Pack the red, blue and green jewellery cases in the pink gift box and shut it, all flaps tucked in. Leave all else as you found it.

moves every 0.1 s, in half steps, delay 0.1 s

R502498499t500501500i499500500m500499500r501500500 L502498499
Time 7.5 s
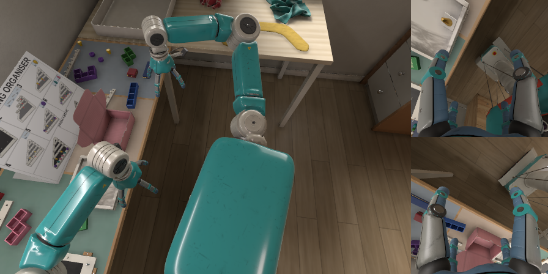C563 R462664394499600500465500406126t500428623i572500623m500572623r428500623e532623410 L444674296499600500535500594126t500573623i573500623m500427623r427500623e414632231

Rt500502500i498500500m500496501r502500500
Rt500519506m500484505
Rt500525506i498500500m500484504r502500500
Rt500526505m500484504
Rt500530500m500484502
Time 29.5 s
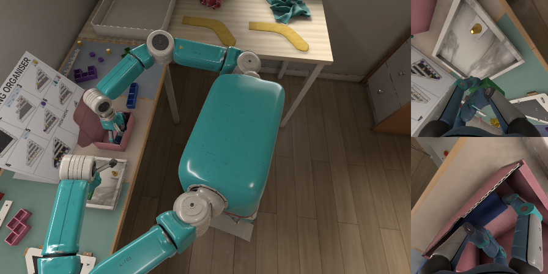C563 R409706360500600500401500514000t500523582i557500622m500497598r443500622e461639408 L402683297466594505593534487000t500477580i506500623m500506596r447500623e432634223

hold
hold
Ri504500500m500493489r496500500
Ri507500500m500493490r493500500
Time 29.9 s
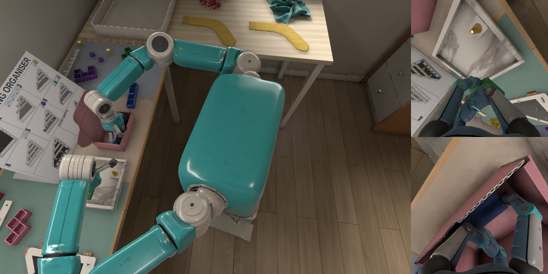C563 R409707360500600500401500514000t500523582i557500622m500497598r443500622e461639408 L402683297466594505593534487000t500477580i506500623m500506596r447500623e432634223

Ri507500500r493500500
Ri504500500r496500500
Ri499500500r501500500
hold
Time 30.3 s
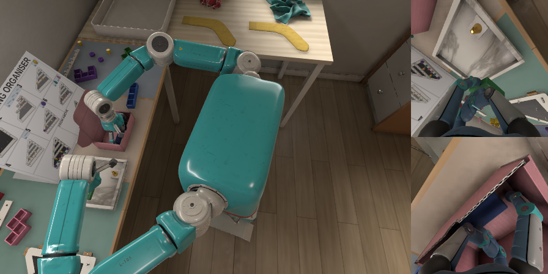C563 R409707360500600500401500514000t500523581i564500623m500497598r436500623e461639408 L402683297466594505593534487000t500477580i506500623m500506596r447500623e432634223

hold
Rm500493490
Ri499500501r501500501
hold
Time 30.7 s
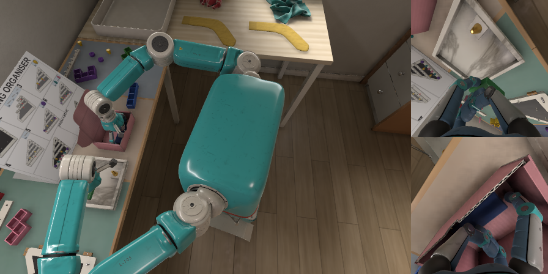C563 R409707360500600500401500514000t500523581i562500623m500497598r438500623e461639408 L402683297466594505593534487000t500477580i506500623m500506596r447500623e432634223

hold
hold
R502474499
R502446499 L502498503
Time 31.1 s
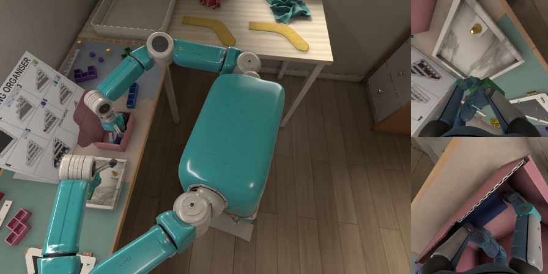C563 R409706360500600500401500514000t500523581i561500623m500497598r439500623e462638408 L402683297466594505593534487000t500477580i506500623m500506596r447500623e432634223

R500418500 L504498528
R501404506 L503498555
R501404531502500503500e517444518 L504500585
R503416558502500508500 L505502605
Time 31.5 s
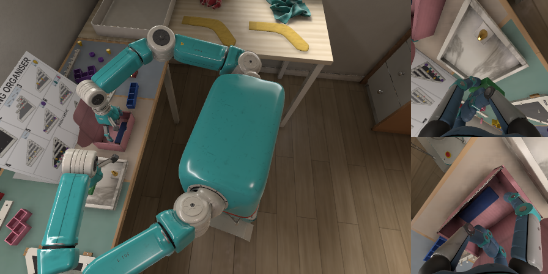C563 R409689361500600500401500514000t500523581i561500623m500497598r439500623e464629410 L402683305466594505593534487000t500477580i506500623m500506596r447500623e425635233

R503448588503502510500 L506500613
R504480605504502511500 L507500615e464502616
R504496614503502514500 L507502615499500503500e475498619
R504496614503502514500 L506502613
